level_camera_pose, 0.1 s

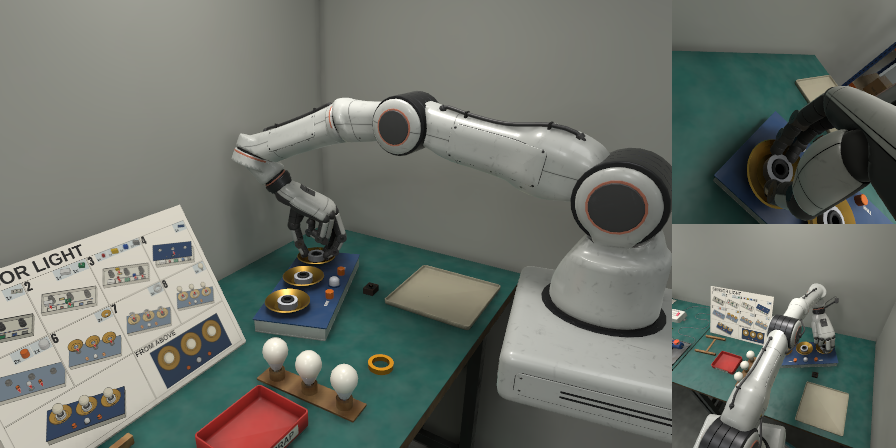R -56 532 1143, 1 100 1, 100 -1 -2, 33, tips 20 38 176, 34 91 178, 8 93 177, -14 61 79, -31 60 72. Base. Camera 594, 0 37 93, 100 1 0
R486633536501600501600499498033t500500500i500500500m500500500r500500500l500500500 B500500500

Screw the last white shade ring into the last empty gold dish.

R486633536500600500600500491019t500501500l501500500
